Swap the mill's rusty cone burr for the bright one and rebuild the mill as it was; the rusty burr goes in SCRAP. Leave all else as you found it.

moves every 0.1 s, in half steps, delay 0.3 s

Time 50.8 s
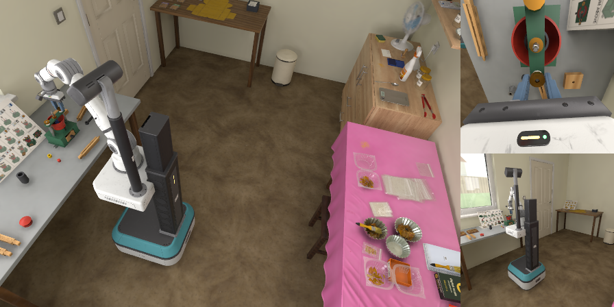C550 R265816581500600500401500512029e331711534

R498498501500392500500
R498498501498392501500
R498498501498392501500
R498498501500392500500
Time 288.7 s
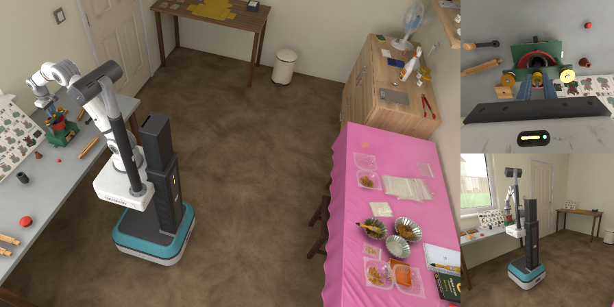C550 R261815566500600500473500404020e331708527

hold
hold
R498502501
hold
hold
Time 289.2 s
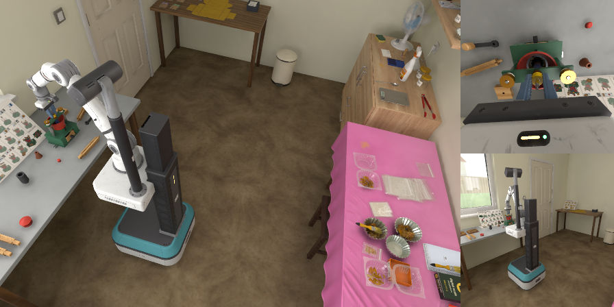C550 R261816566500600500473500404024e330709527

hold
hold
R502478499
R501456502500502500497
R504432505500506500500
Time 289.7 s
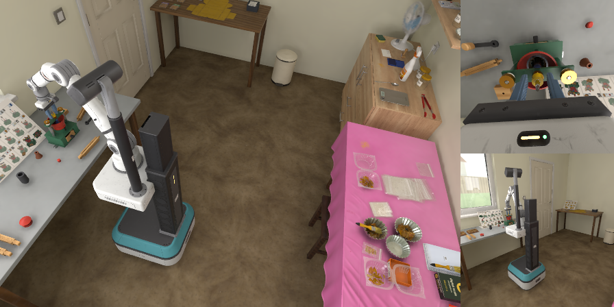C550 R261816567500600500473500404036e330709527

R511426514500518500500
R530440540500548500500
R548466569500580500500
R557500584499596498500
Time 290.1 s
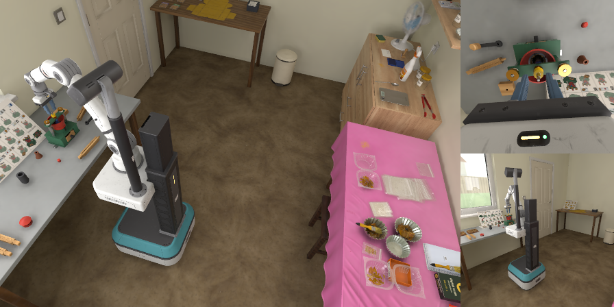C550 R261806567500600500470500405033e333706526

R557524584499598498500
R554546577500594500500
R551560572502586499500
R545574561502574499500
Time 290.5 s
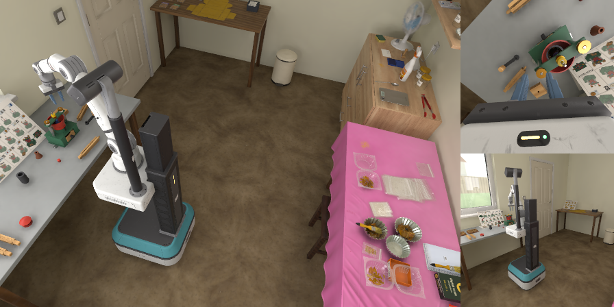C550 R271801582500600500423500436033e339704529

R538584554502564499500
R531592545500554500500
R525598537501542502500
R519602526503532500500
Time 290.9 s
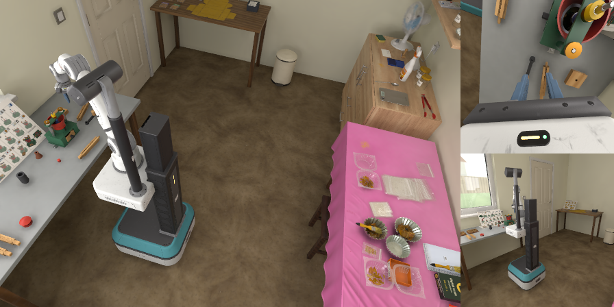C550 R281815596500600500400500491033e339708539

R514602519502524499500
R510600513500516500500
R507594510500510500500
R504570502
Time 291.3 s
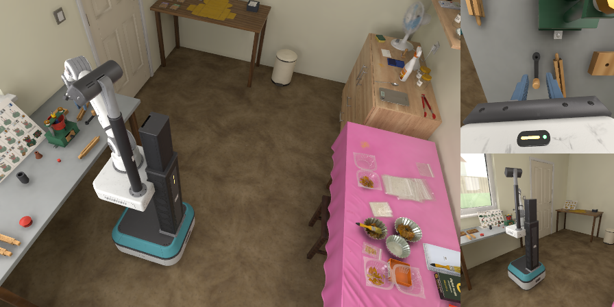C550 R286836603500600500402500520033e336717549

R500544500
R500520500501500502500
hold
hold
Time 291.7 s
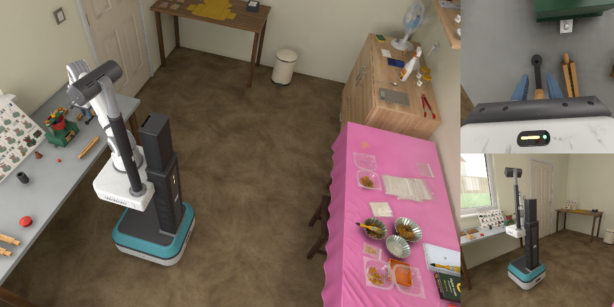C550 R287853605501600500404501527033e331727557

hold
hold
hold
R500516500
R500532500500502500500
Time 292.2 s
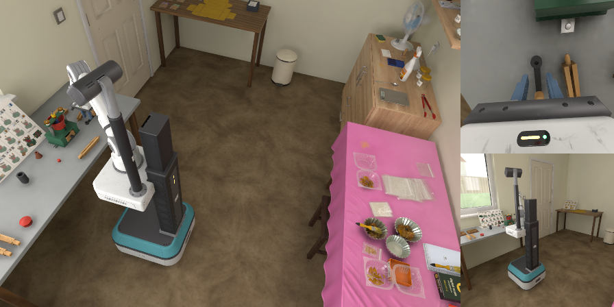C550 R287855605500600500404500527033e330728557

R500536500
R502526499
R502512499
hold
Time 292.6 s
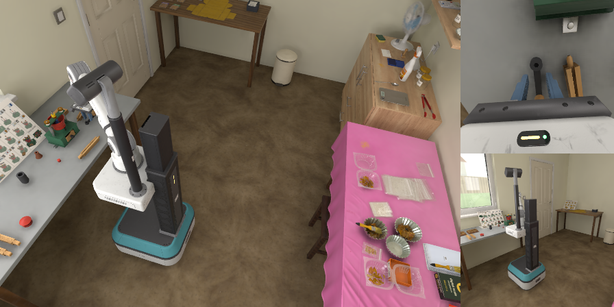C550 R287859605500600500404500528033e329730558

R500500500
R500500500500500500467
hold
hold
hold
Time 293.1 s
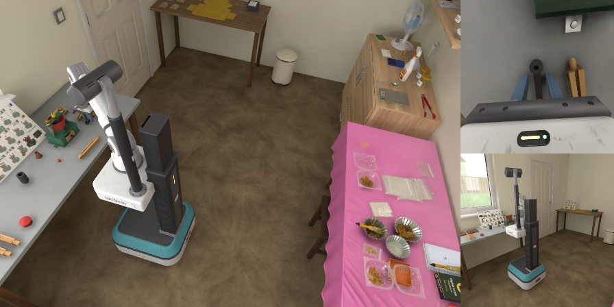C550 R287861605500600500404500528033e328732559

hold
hold
hold
hold
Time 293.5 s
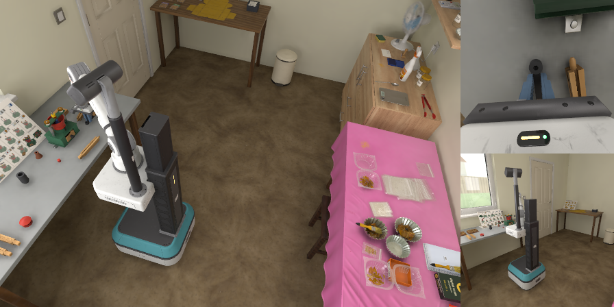C550 R287861605500600500404500528013e328733560

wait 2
R500480500
R500454500
R499424498
R498404497
R495392494
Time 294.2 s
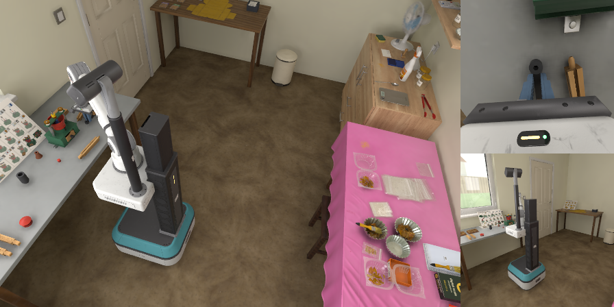C550 R287859605500600500404500528013e329732559

R493390490
R488392487
R484394482
R481396477
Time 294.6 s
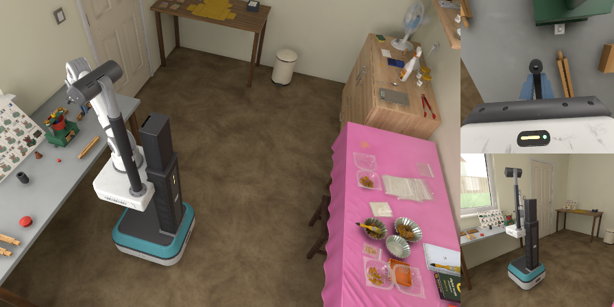C550 R287839604500600500404500528013e334721553

R476398471
R470404463
R462410456
R454422445
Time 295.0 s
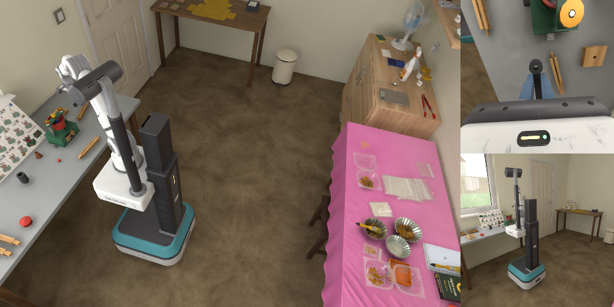C550 R283816600500600500404500528013e339711544

R446436438
R440462430
R439488428500498500500
R454516445
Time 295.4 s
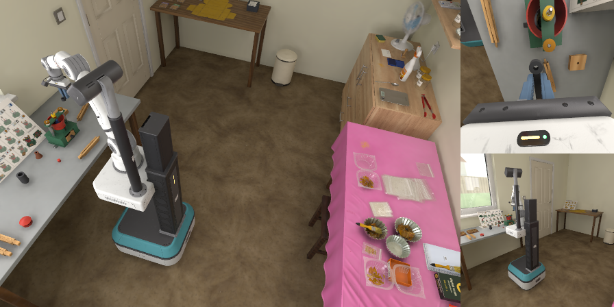C550 R275798589500600500404500528013e341705534

R473530467
R492524489
hold
R500500500
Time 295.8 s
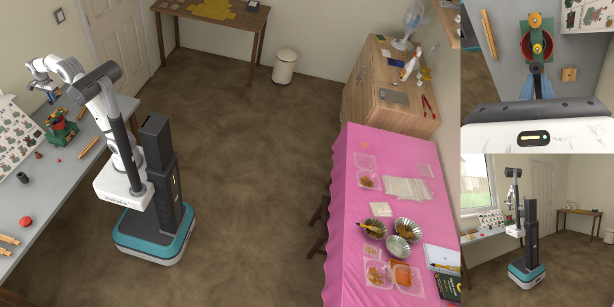C550 R264797576500600501404500527013e337705528

hold
R499502498
R497508490500502500500
R496516481
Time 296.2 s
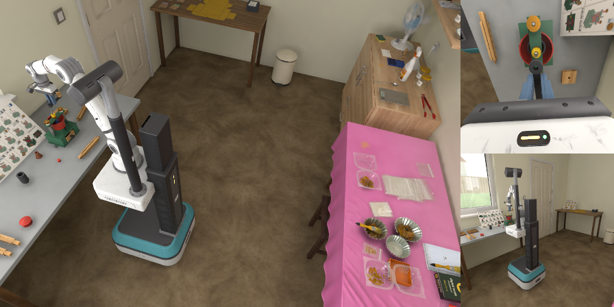C550 R263799575500600500404500527013e336706528

R496524485
R499526496
R500524500
R500518500
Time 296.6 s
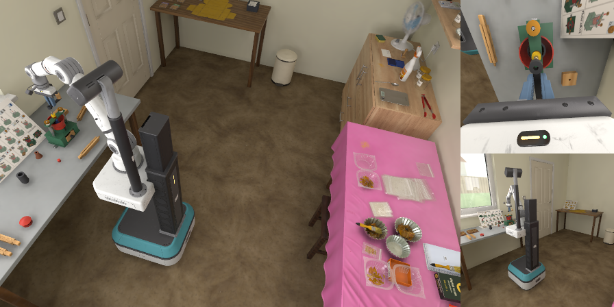C550 R262802573500600500404500528013e335706528

hold
R500502500
hold
hold
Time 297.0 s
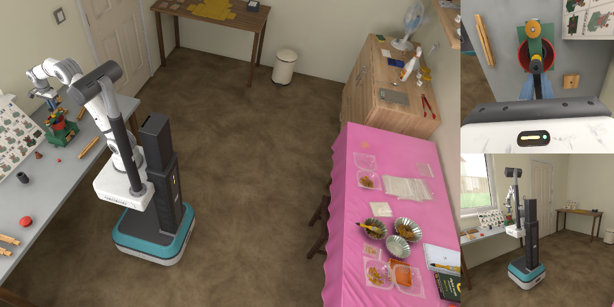C550 R262807573500600500404500528013e333707528

R500506500
R500512500
R500514500
R502512499
hold
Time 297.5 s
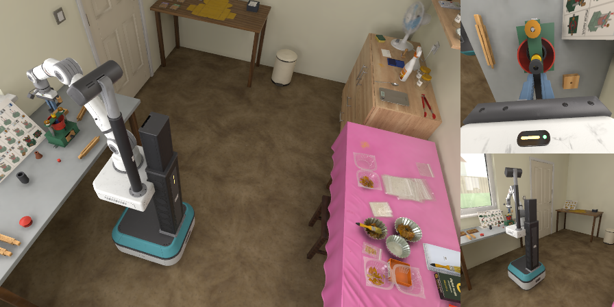C550 R262808573500600500404500528013e333707529

R500502500
hold
hold
R501506502
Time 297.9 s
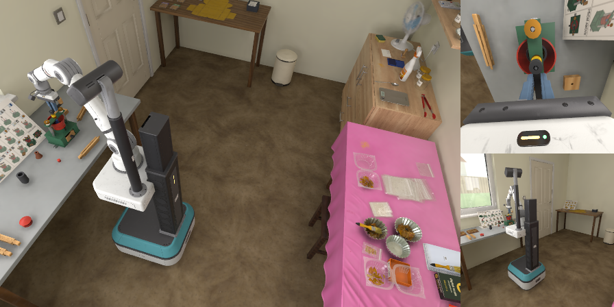C550 R262810573500600500404500528013e332708529

R501512502
R501514502
R502510499
R502506499
hold
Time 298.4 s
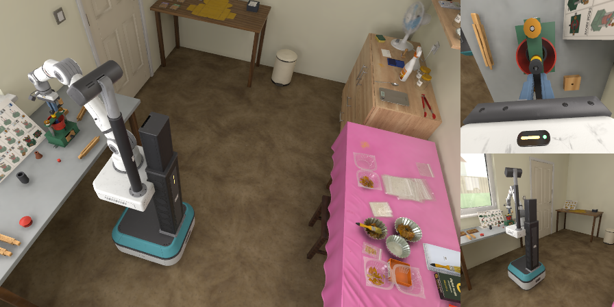C550 R262811573500600500404500528013e332708529

hold
R500502500500500500521
hold
hold
hold
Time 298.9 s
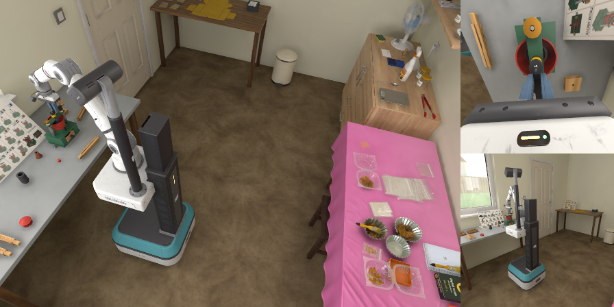C550 R262812573500600500404500528013e332709530

hold
hold
hold
hold
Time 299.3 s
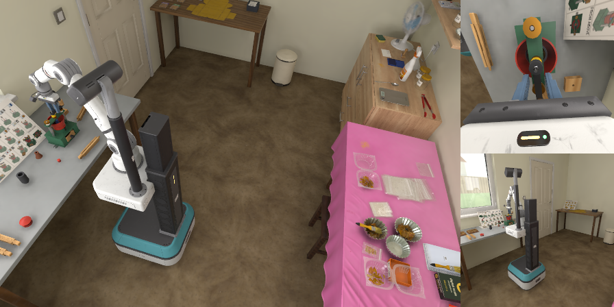C550 R262813573500600500404500528034e331709530

R500478500
R500456497500498500497
R503438478500482500500
R507436452499462498500
R510456423499438498500
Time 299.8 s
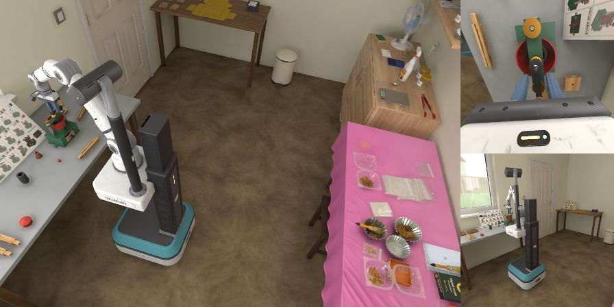C550 R262810573500600500404500527034e332708529

R515484402500420500500
R515510392500414500500
R516526394500414500500
R513544400499418498500
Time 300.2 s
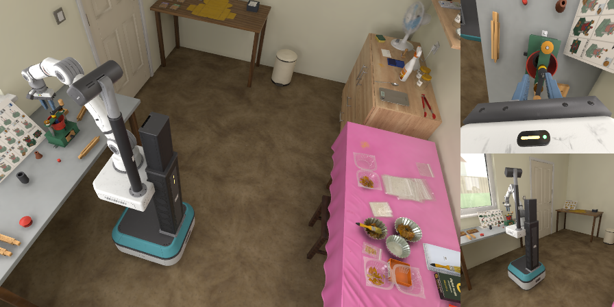C550 R264800561500600500400500494031e338703523

R514556408499424498500
R513568416497430500500
R510578426497438500500
R508588437500448500500
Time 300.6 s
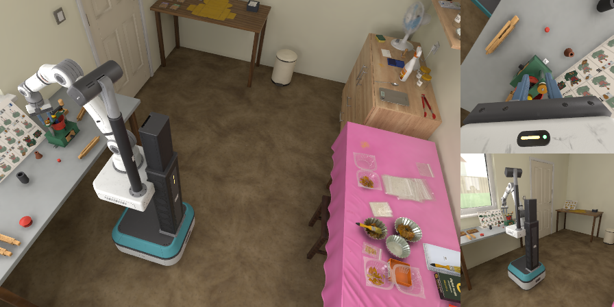C550 R267806539500600501422501437031e341698513

R507596445500456500500
R506600458498466501500
R505604469498474501500
R503604480500484500500
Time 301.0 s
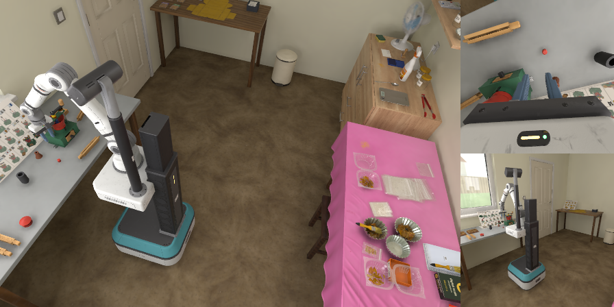C550 R269824524500600501455501410031e336700509

R502598486500490500500
R502572493
R500546497
R500520500
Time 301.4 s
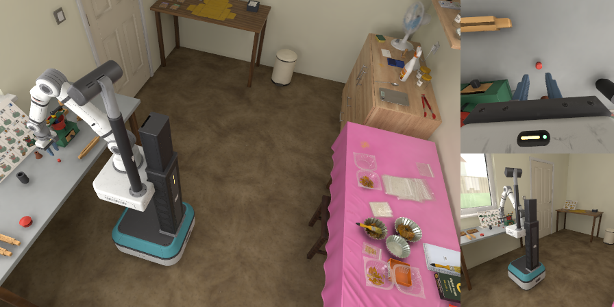C550 R270846518501600501471501404031e323709508

hold
hold
R500498500500498500500
hold
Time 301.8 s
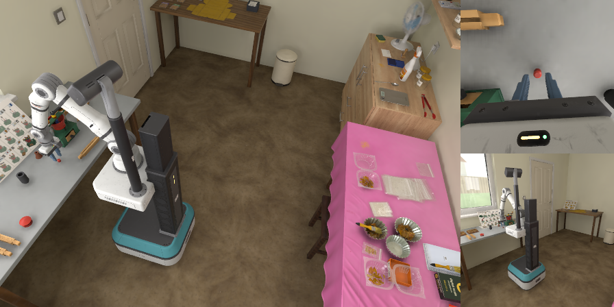C550 R270855517500600500473500404031e316715509

R500500500500500500500
R500502500
R500518500
R499534498
R500536500
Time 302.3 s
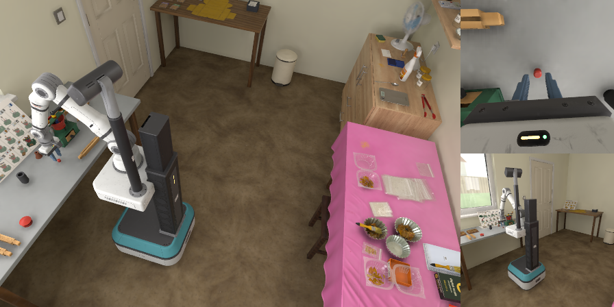C550 R270854517500600500473500404031e316715509

R500526500
R502514499
hold
hold
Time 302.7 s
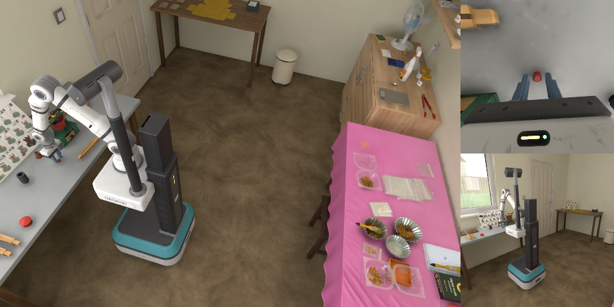C550 R270860517500600500473500404031e312719510

R501498502500500500469
hold
hold
hold
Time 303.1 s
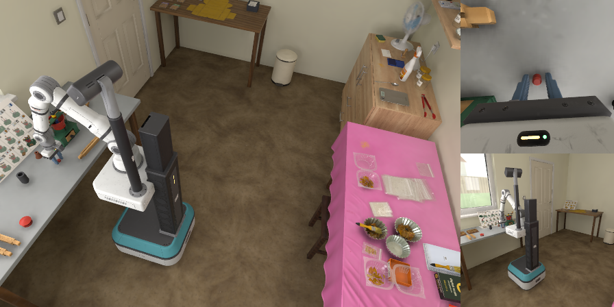C550 R270862517500600500473500404031e311720510

hold
hold
hold
hold
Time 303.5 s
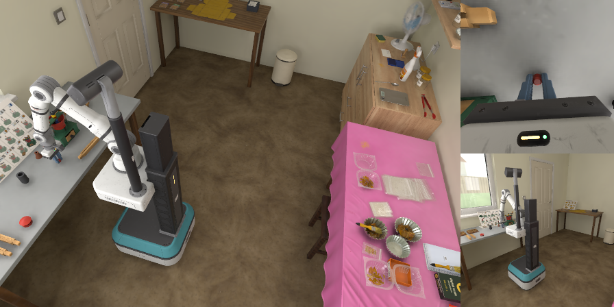C550 R270862517500600500473500404017e311720510

R500480500
R500456500
R498426501
R498406504
R497396510
R499394516
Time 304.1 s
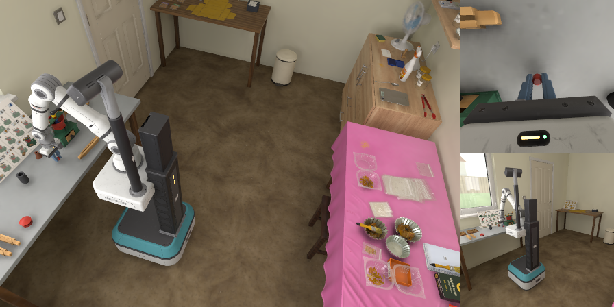C550 R270856517500600500473500404017e314717510

R497396522
R496398528
R495400534
R491404542
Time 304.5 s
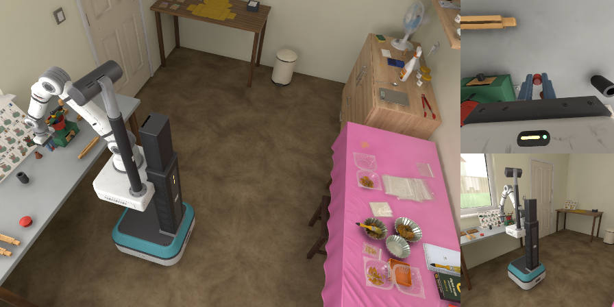C550 R270834520500600500473500404017e327706508

R489410553
R488416561
R488422571
R487432580
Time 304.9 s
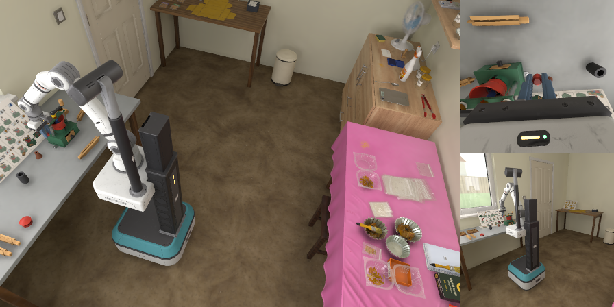C550 R268813528500600500473500404017e339699508

R484448589
R481464596
R482484600
R484504596
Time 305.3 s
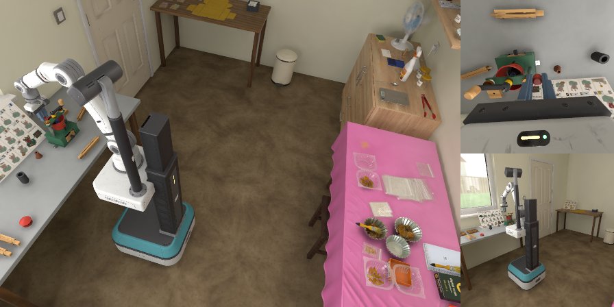C550 R266797543500600500473500404017e343697512

R488522571
R491530542
R496522515
R501508504
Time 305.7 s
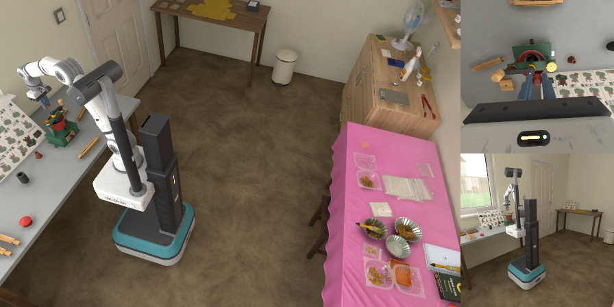C550 R262795563501600500473500404017e338702521

hold
hold
R499520498
R502540499
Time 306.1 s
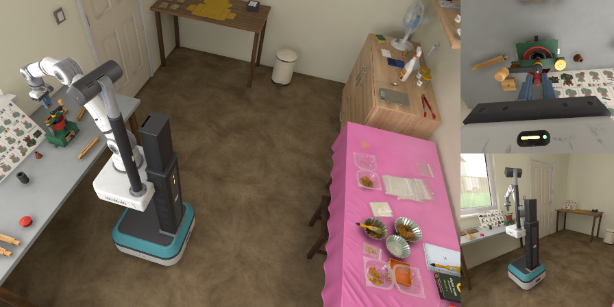C550 R261799567500600500473500404017e336704524

R500544500
R500532500
R502516499
hold
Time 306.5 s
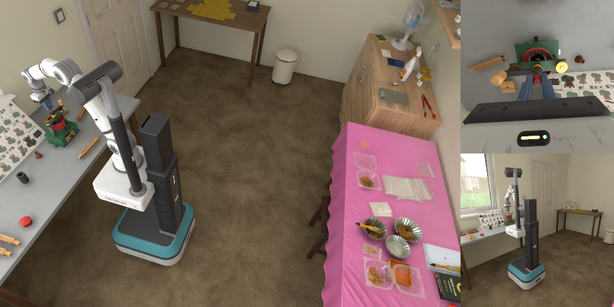C550 R261804567501600500473500404017e334705525

R500500500
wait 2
R500508500
R500516500
R500518500
